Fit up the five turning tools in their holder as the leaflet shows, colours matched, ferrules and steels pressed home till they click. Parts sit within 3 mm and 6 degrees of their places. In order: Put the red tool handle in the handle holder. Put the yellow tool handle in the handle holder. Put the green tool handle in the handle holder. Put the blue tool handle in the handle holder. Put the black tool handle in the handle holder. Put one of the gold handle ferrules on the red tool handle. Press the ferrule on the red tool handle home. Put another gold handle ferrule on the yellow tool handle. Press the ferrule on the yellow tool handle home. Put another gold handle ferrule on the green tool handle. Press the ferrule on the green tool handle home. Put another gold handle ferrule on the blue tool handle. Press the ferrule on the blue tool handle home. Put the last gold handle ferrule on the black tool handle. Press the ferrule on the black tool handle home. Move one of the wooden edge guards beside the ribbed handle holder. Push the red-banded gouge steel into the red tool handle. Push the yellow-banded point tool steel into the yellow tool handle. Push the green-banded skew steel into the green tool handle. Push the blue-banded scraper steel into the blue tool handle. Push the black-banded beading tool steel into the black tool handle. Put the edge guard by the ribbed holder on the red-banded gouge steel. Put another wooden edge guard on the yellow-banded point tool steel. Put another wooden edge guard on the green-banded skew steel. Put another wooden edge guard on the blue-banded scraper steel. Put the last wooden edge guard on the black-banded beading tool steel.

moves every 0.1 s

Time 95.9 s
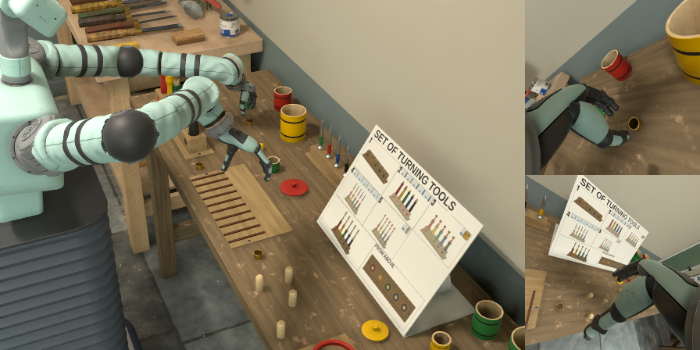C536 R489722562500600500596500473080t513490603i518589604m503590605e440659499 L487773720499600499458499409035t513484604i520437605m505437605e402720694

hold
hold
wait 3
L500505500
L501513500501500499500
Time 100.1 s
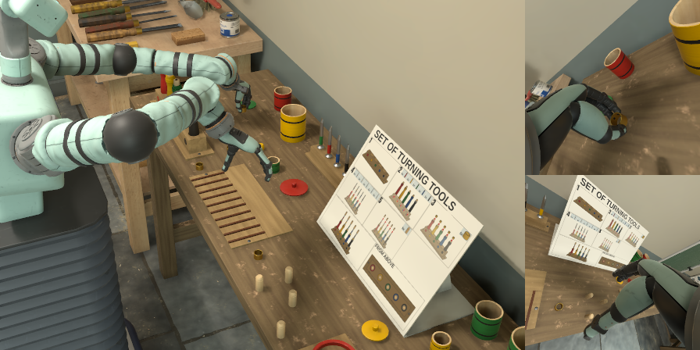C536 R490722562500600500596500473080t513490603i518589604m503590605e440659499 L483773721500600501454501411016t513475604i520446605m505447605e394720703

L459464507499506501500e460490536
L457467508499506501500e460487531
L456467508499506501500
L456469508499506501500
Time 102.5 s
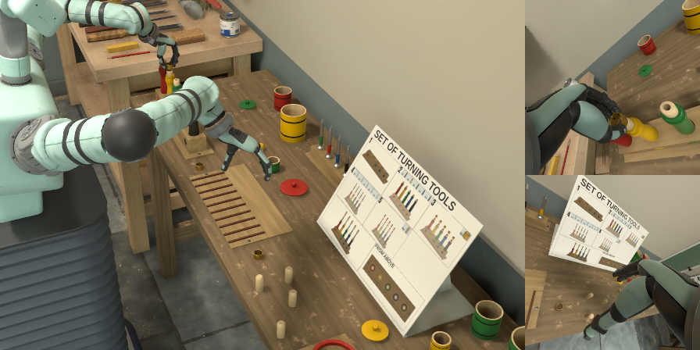C536 R489722562500600500596500473080t513490603i518589604m503590605e441659500 L426741732500600500431500428016t513475604i520446605m505447605e336695726

L499503500
L499503500
L499502499
L499502499
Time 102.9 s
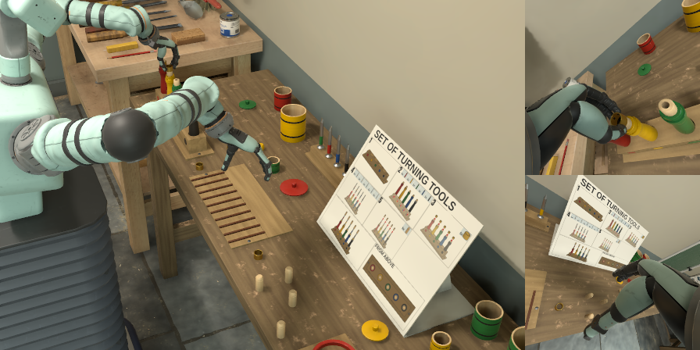C536 R489722562500600500596500473080t513490603i518589604m503590605e441659500 L426743732500600500431500428016t513475604i520446605m505447605e336695726

L499503499
L499504499
L499504499
L499503499
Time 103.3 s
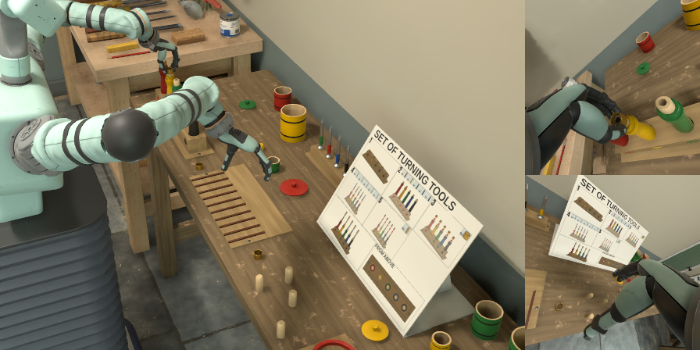C536 R489722562500600500596500473080t513490603i518589604m503590605e441659500 L426745732500600500431500428016t513475604i520446605m505447605e336697726

hold
L499499500
hold
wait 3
L500498499m499506498
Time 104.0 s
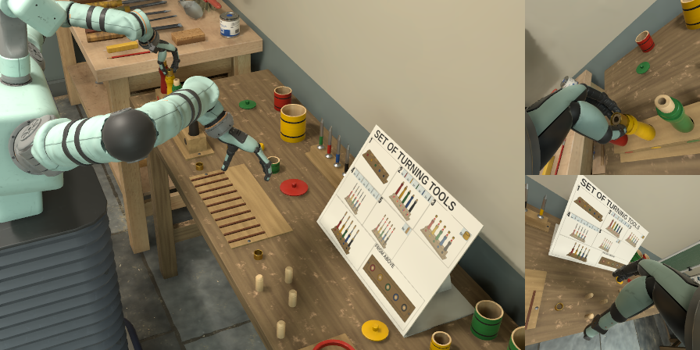C536 R489722562500600500596500473080t513490603i518589604m503590605e441659500 L426746732500600500431500428016t513475604i520446605m505447605e336697726

L501498499
L500499499
hold
hold
hold
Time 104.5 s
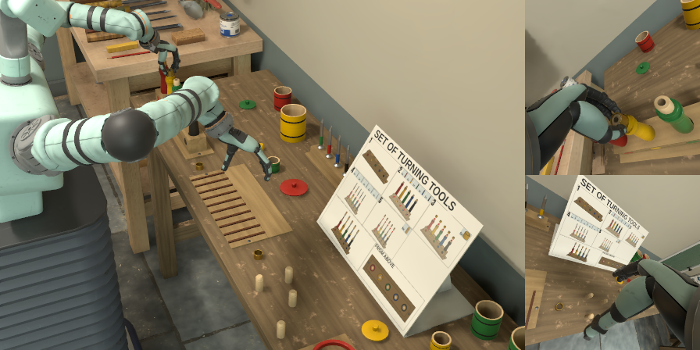C536 R489722562500600500596500473080t513490603i518589604m503590605e441659500 L427746732500600500431500428015t513475604i520446605m504447605e336697727

Lt500495499i500503499m500502499
Lt500499500i500500501m500501500
Lt500501500i500499500m500499500
Lt500501500i500498500m500498500
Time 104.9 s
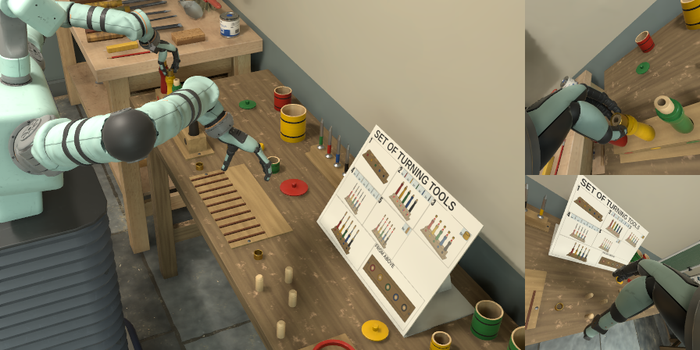C536 R489722562500600500596500473080t513490603i518589604m503590605e441659500 L427746732500600500431500428018t513476604i520445605m504446605e336697727

Lt500501500
hold
Li500499500
Li499500500
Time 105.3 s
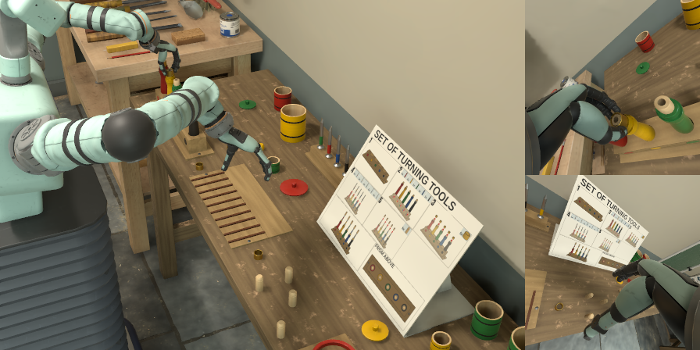C536 R489722562500600500596500473080t513490603i518589604m503590605e441659500 L427746732500600500431500428020t513477604i520443605m504445605e336697727

L499496499
L499493499i500501500
L499491499
L499490500
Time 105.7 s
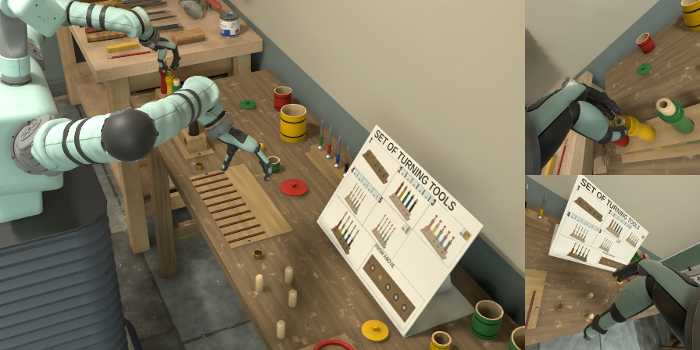C536 R489722562500600500596500473080t513490603i518589604m503590605e441659500 L427744732500600500431500428020t512477604i520444605m504445605e336696726

L499491500t500496500i500504500m501503500
Lt501489497i499504499m501505498
Lt500499500i500501500m501501500
Lt500496499i500502500m500502500
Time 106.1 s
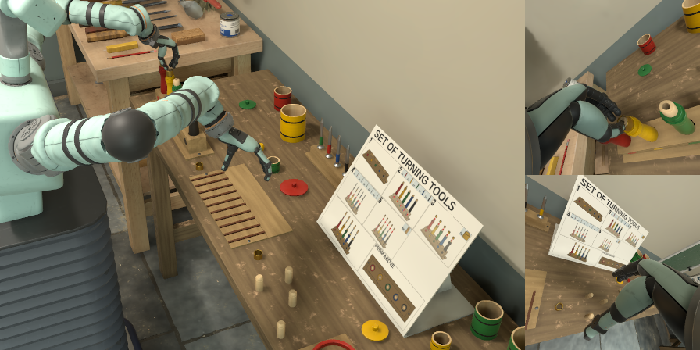C536 R489722562500600500596500473080t513490603i518589604m503590605e441659500 L427742732500600500431500428011t513471603i519447605m505448604e336695726

L500500499t501488496i500507498m500506498
L500502499t500502500i500499500m500500501
L499504499t501492498i499504499m500504499
L499505499t499508503i500497502m500497502
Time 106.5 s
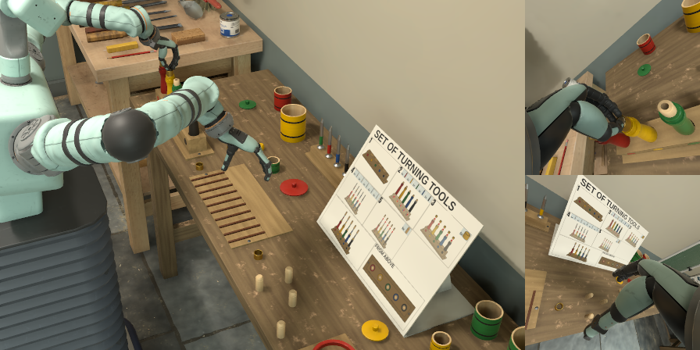C536 R489721562500600500596500473080t513490603i518589604m503590605e441659500 L427743732500600500431500428002t513466602i519451604m505452604e336696727

L498507500t500500501i500500501m500501500
L498509500t499507502i501496502m500496502
L499511500t500507502i501495502m500495502
L499512501t499508502i502494502m500494502
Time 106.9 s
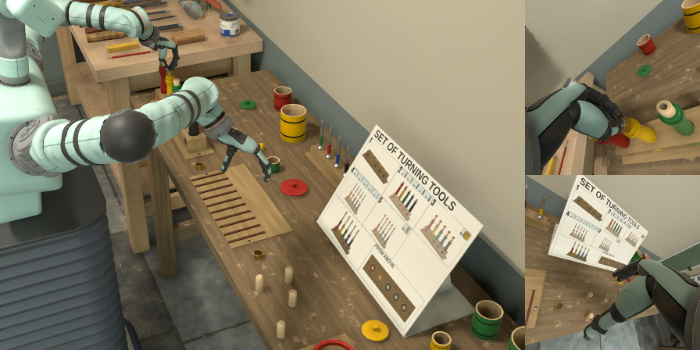C536 R489722561500600500596500473080t513490603i518589604m503590605e441659500 L427743732501600501431501428003t513467603i519452604m505452604e336697727

L498513501t499510502
Lt499511503i502493502m500493503
Lt499512503i502492502
Lt499513503i502491502m500493503
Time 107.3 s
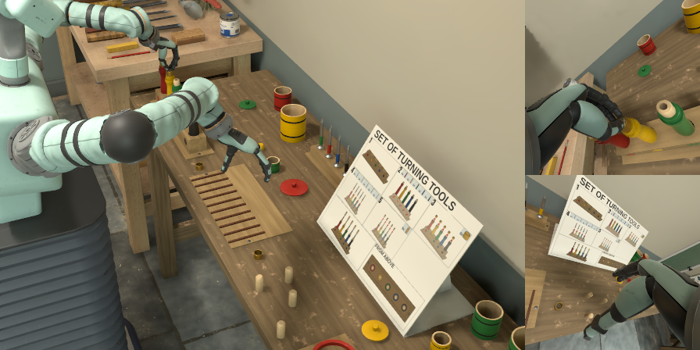C536 R489722561500600500596500473080t513490603i518589604m503590605e441659500 L427743732501600501431501428003t513467603i520452604m505450604e336697727

Lt499514504i502490503
Lt499516504i502490503m501492504
L498514501498501502500t499517504i502490503
L498516501t499519504i502489503m501492504
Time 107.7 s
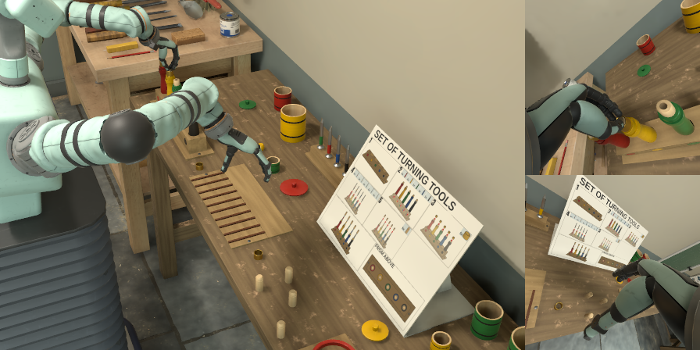C536 R489722561500600500596500473080t513490603i518589604m503590605e441659500 L427743732501600500430501428004t513467603i520449605m505449604e336697727

L499517501t499521503
Lt499522503i500499500
Lt499523503i499506499m500491504
L498517502t499523503i499507498
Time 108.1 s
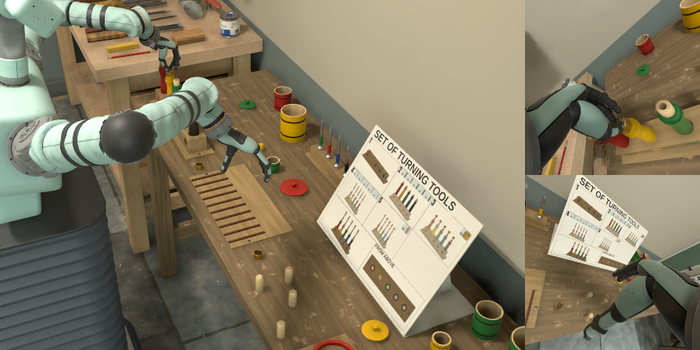C536 R489722561500600500596500473080t513490603i518589604m503590605e441659500 L427743732500600500430500428008t513469603i521445606m505451604e337697727

Lt499524504i499505499m501489505
Lt500524503m501488505
Lm501487506
L498510501t500525503m501486505
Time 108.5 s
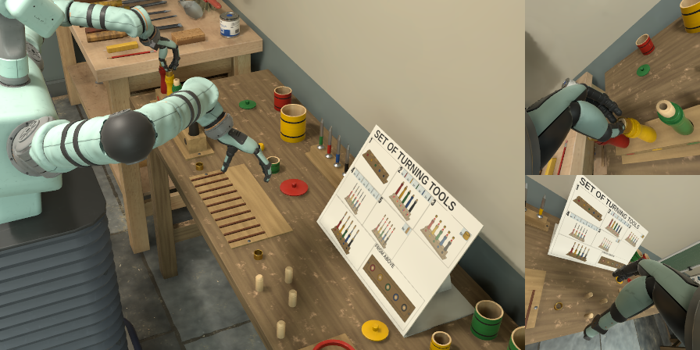C536 R489722561500600500596500473080t513490603i518589604m503590605e441659500 L427743732500600500430500428007t513470603i520448606m505452604e337697727

L498503501499499501500t500529503i500497500m501482505
L498499500t500530502i500496500m500479505
L497496499500500500500i500498500m500500499
L495487497t499528498i500494500m499503497
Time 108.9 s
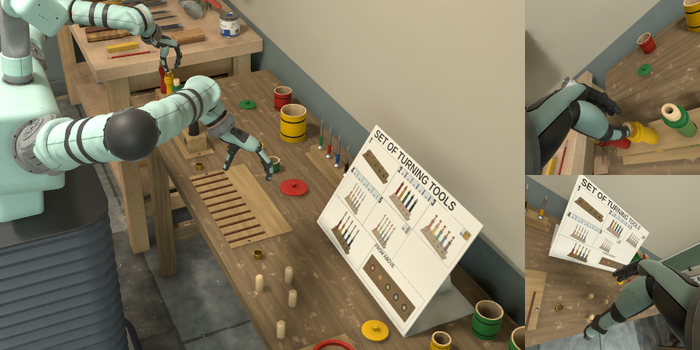C536 R490722563500600500596500473080t513490603i518589604m503590605e441659500 L428743733499600498431498427032t514486606i520445606m506436608e337696727

L495475495t498530497i500492500m500502497
L497463496t499501499i500492500m500499498
L500455499t500486500m500498499
L501453501t500481501
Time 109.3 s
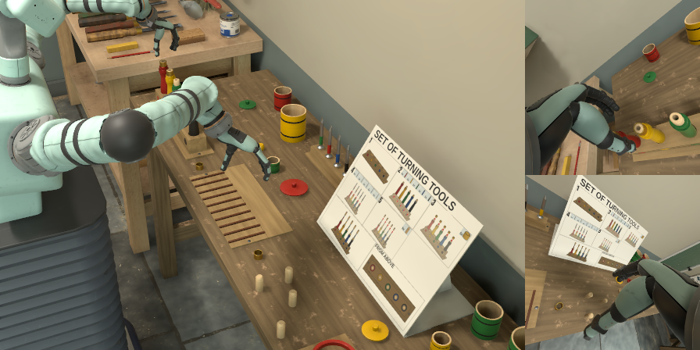C536 R489721562500600500596500473080t513490603i518589604m503590605e441659499 L427725732500600499431499428044t512494605i520437606m506437605e336690726

L501454501t500487500
L499462500t500493499
L498472499
L498484499
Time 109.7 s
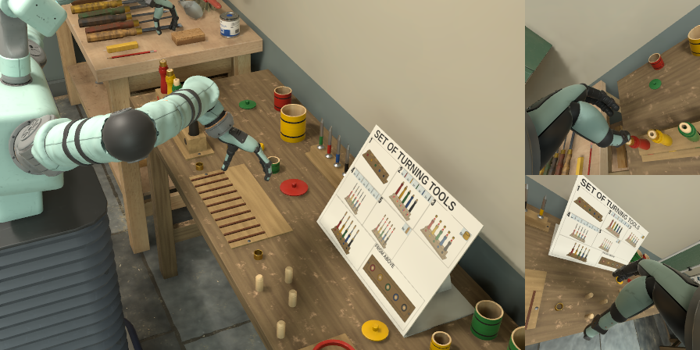C536 R489721562500600500596500473080t513490603i518589604m503590605e441659500 L427711732500600499431499428035t513485604i520437606m506437605e338685726

hold
hold
hold
L499499499
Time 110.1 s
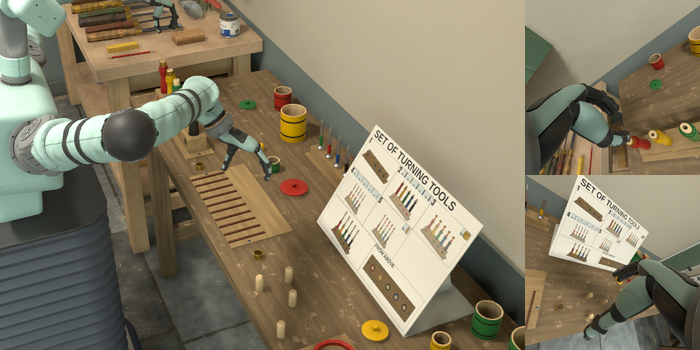C536 R489721562500600500596500473080t513490603i518589604m503590605e441659500 L427711732499600499431499428035t513484604i520437606m506437605e339685726

hold
B500494500
B500482500
B500469501
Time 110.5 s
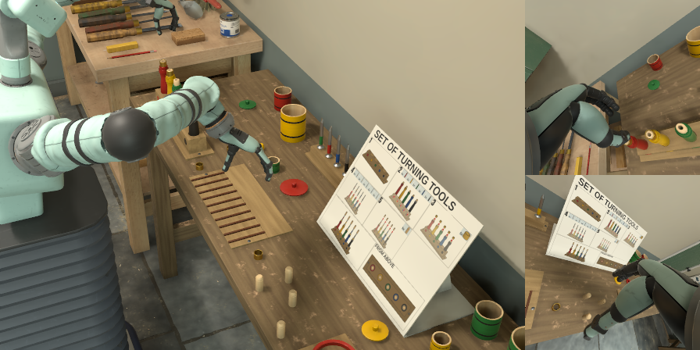C536 R491721559500600499596500473080t513490603i518589604m503590605e442659496 L428711729500600498431498428035t513484604i520437606m506437605e340685722

B501457501
B501448501
B500442501
B500440501
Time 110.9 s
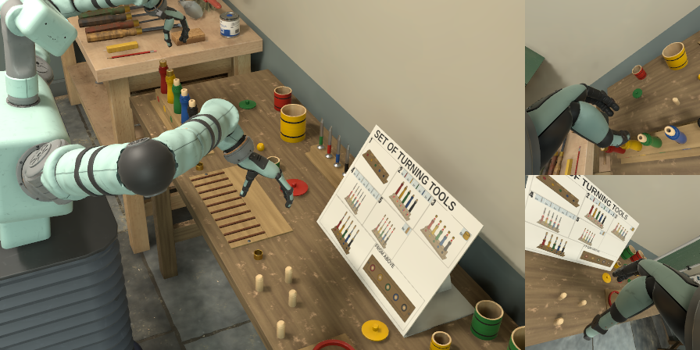C536 R502722535500600500596500473080t513490603i518589604m503590605e451659476 L438711705499600499431499427035t513484604i520437606m506437605e349685702

B501442501
B501447501
B501454501
B501464500
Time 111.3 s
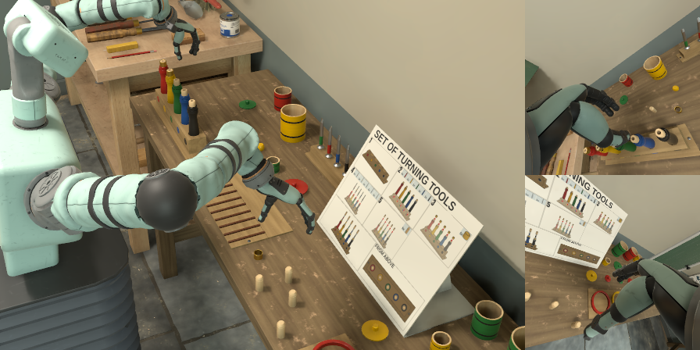C536 R511722515500600501597500474080t513490603i518589604m503590605e461659455 L447710685499600499432499427035t513484604i520437606m506437605e358685681

B500477500
hold
hold
hold
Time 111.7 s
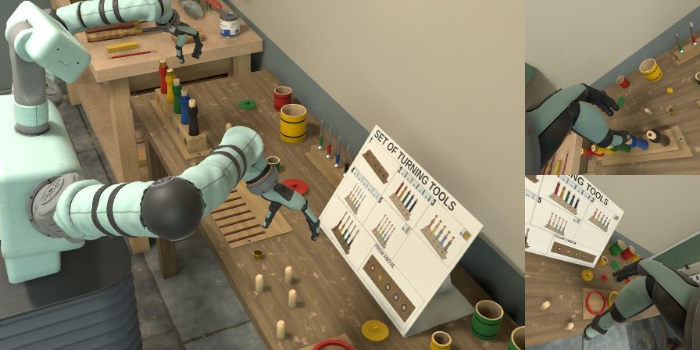C536 R512721513500600500597500474080t513490603i518589604m503590605e464659450 L448711683499600499432499427035t513484604i520437606m506437605e360685675

hold
hold
hold
hold
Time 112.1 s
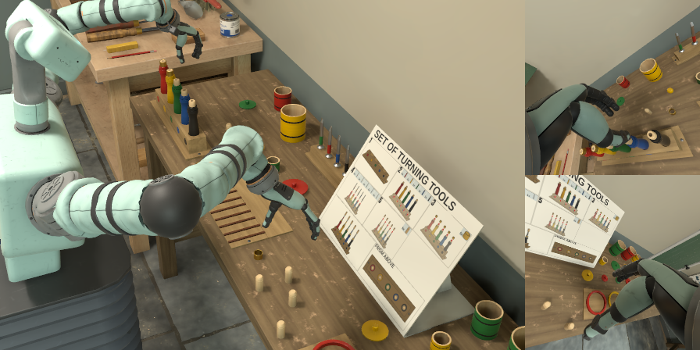C536 R512722512500600500597500474080t513490603i518589604m503590605e464659450 L448711682499600499432499427035t513484604i520437606m506437605e360685675

hold
hold
hold
L500509495
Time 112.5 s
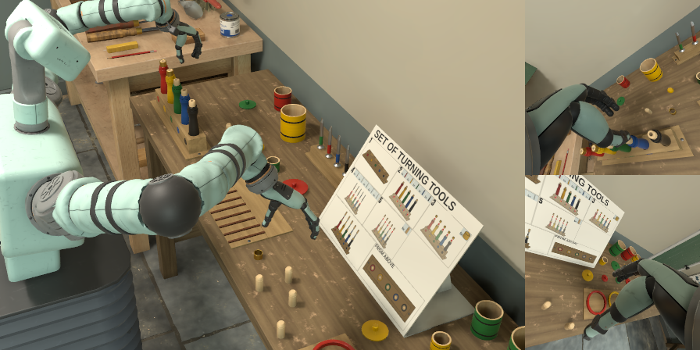C536 R512721513500600500597500474080t513490603i518589604m503590605e464659450 L448711683499600499432499427035t513484604i520437606m506437605e360685675

L502521489
L503532484
L503540481500501500500
L504544480
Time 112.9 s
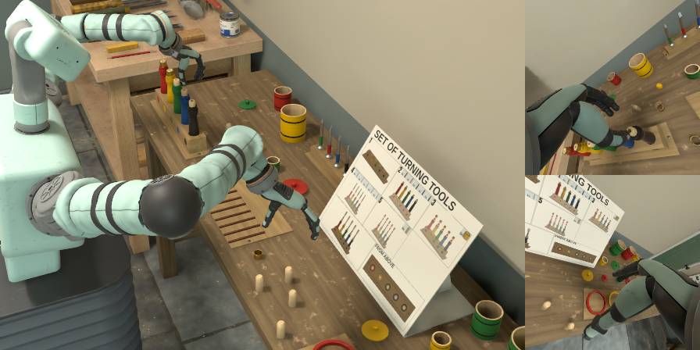C536 R512722513500600500597500474080t513490603i518589604m503590605e464659450 L450727676499600499431499428035t513484604i520437606m506437605e361690676

L504546481
L503546481500500499500
L503546481
L503546481500501500500
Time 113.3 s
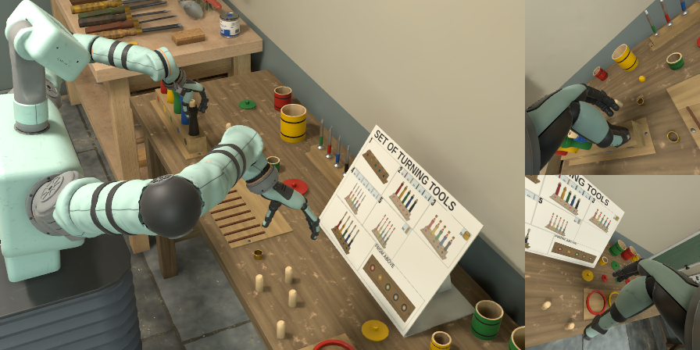C536 R512722513500600500597500474080t513490603i518589604m503590605e464659450 L452749667500600499431499428035t513484604i520437606m506437605e364700677

L503546481
L503545483501501499500
L503542486
L501533490
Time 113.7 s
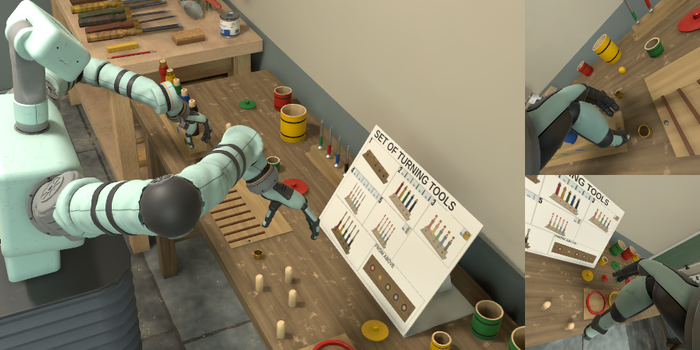C536 R512722513500600500597500474080t513490603i518589604m503590605e464659450 L453766661500600500430500429035t513484604i520437606m506437605e368714675

L500523494
L500511497
L499503498
hold
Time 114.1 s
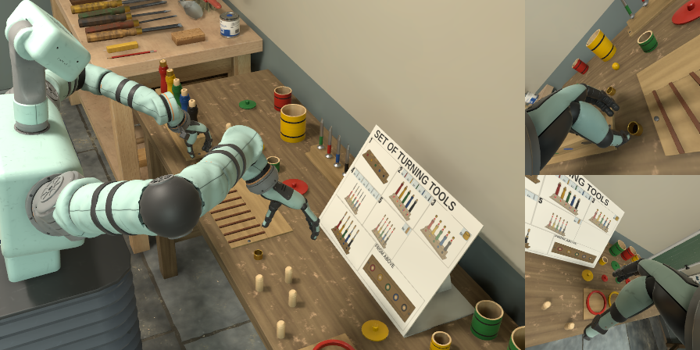C536 R512722513500600500597500474080t513490603i518589604m503590605e464659450 L453773660500600500430500429035t513484604i520437606m506437605e369718674

L499498500
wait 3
L500498500
hold
hold
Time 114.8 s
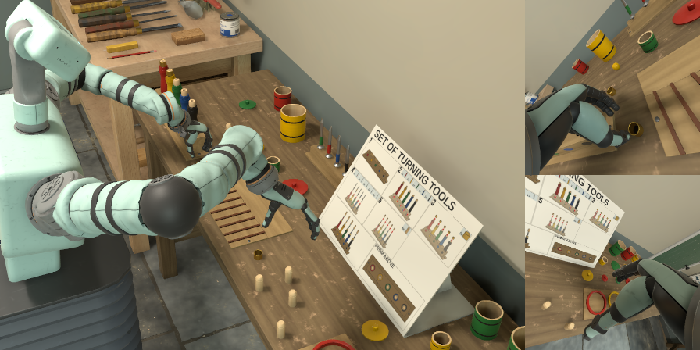C536 R512722513500600500597500474080t513490603i518589604m503590605e464659450 L454773660500600500430500429035t513484604i520437606m506437605e369718674

hold
L499506499
L498514498
L498518497
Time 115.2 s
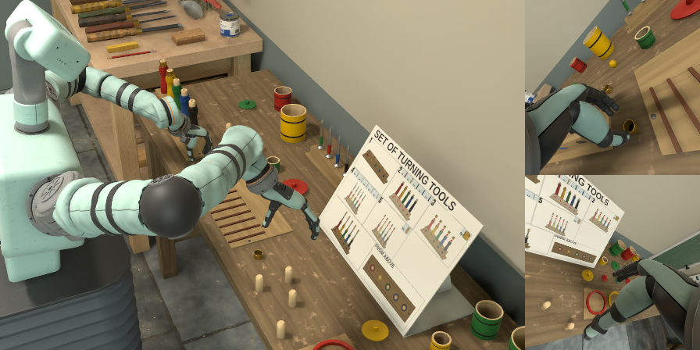C536 R512722513500600500597500474080t513490603i518589604m503590605e464659450 L453778659500600500430500429035t513484604i520437606m506437605e369720674

L499518497
L499515499
L498511499
L499505499
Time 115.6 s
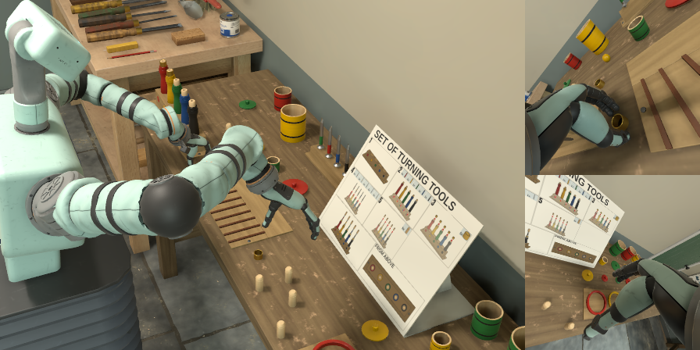C536 R512722513500600500597500474080t513490603i518589604m503590605e464659450 L453784659500600500430500429035t513484604i520437606m506437605e369725672

L499501500
L499499500
Lt500498500i500504500m500503500
Lt500496500i500506500m500505500
hold
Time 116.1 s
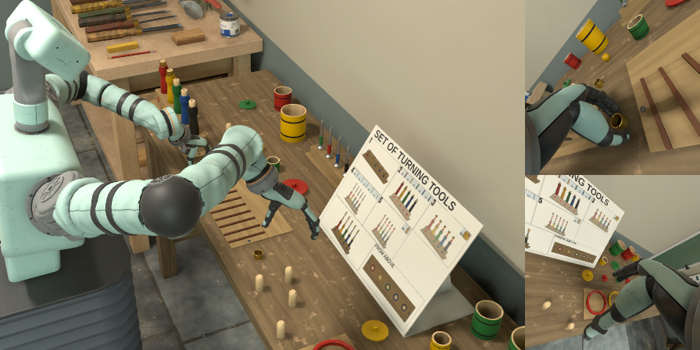C536 R512722513500600500597500474080t513490603i518589604m503590605e464659450 L453784659500600500430500429031t513483604i520440606m505439605e369725672

Lt500496500i500506500m500505500
Lt500496500i500506500m500505500
Li500506500m500505500
Lt500496500i500506500m500505500
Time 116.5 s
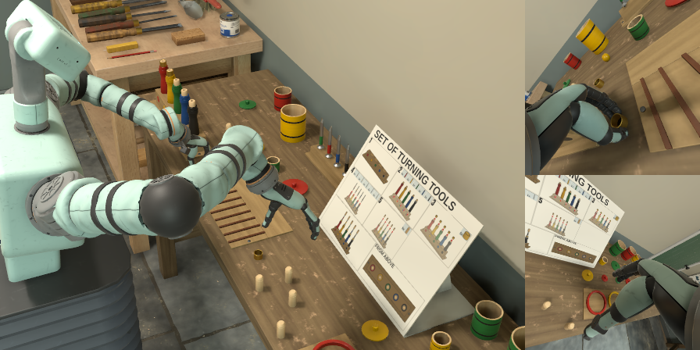C536 R512722513500600500597500474080t513490603i518589604m503590605e464659450 L453784659500600500430500429020t513479604i520447606m505445605e369725672

Lt500496500i500506500m500505500
Lt500501500i500501499m500505500
Lt500498500i499503499m500501500
Lt501492498i499505498m500502498
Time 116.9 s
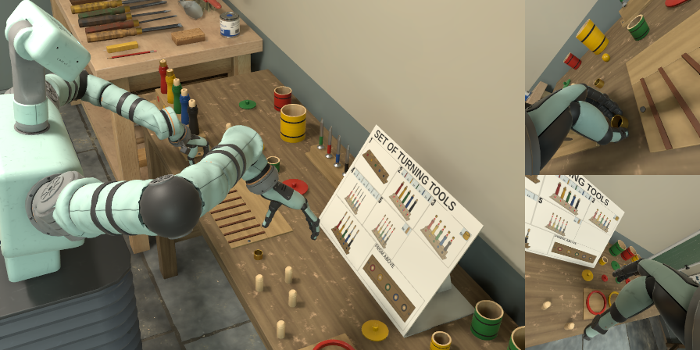C536 R512722513500600500597500474080t513490603i518589604m503590605e464659450 L453784659500600500430500429018t513480605i520449606m506449606e369725672

Lt501487497i499506498m500503498
Lt501489497m500503498
hold
Lm499504499
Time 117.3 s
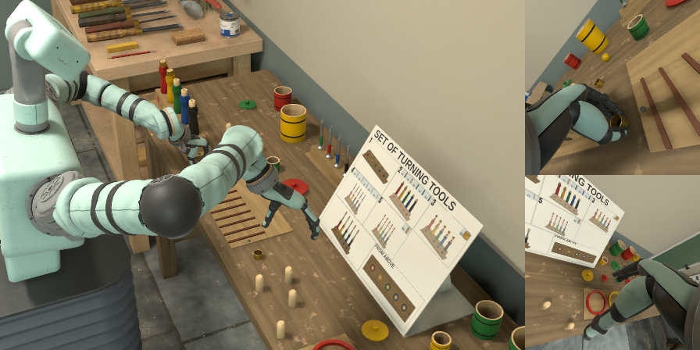C536 R512722513500600500597500474080t513490603i518589604m503590605e464659450 L453784659500600500430500429016t513477604i521450605m506448605e369725672

Lt501490498i499506499
hold
L499496499
L499486500
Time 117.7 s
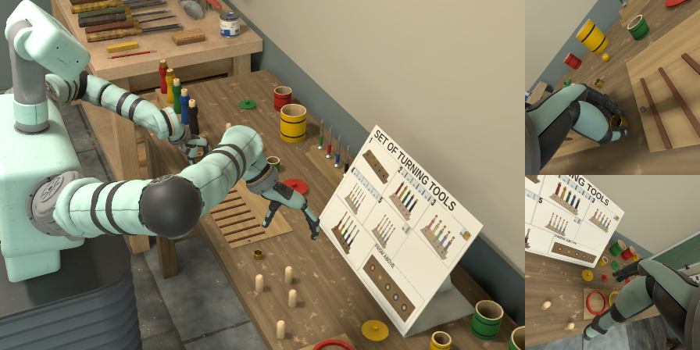C536 R512722513500600500597500474080t513490603i518589604m503590605e464659450 L453784659500600500430500429015t513477604i521450606m505448605e369725672

L499474501t501489497i498507498m500505498
L499462502
L498453504
L496450509500499501500t502488496i498507497
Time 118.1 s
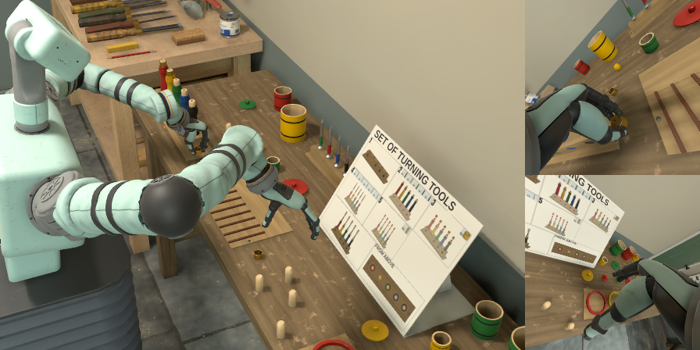C536 R512722513500600500597500474080t513490603i518589604m503590605e464659450 L453769660501600500430501429015t512477604i520450606m505448605e368716675

L494449513
L493451518
L491453523500499500500t502488497m500506497
L490456528
